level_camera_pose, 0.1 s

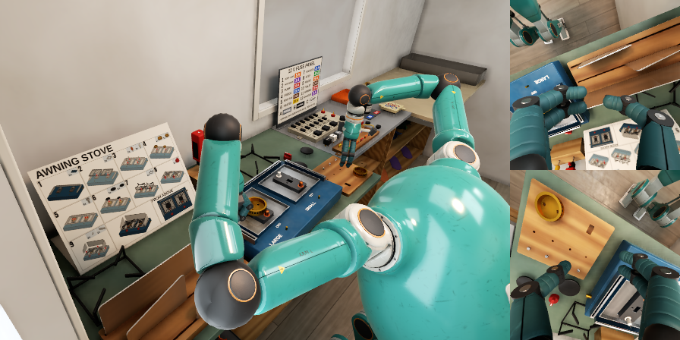R 358 614 1038, -1 100 0, -17 -1 -99, 70, tips 0 -44 145, 12 43 146, -12 42 146. L -47 528 572, 0 100 0, -90 0 -43, 20, tips 0 19 129, 12 -18 131, -12 -18 131. Base. Camera 752, 3 55 83, 100 -5 0
R590653510499600500483499401070t500500500i500500500m500500500 L488632393500600500410500457020t500500500i500500500m500500500 B500500500

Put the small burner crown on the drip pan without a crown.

R600656517500600500482499402071 L488632393500600500410500457021
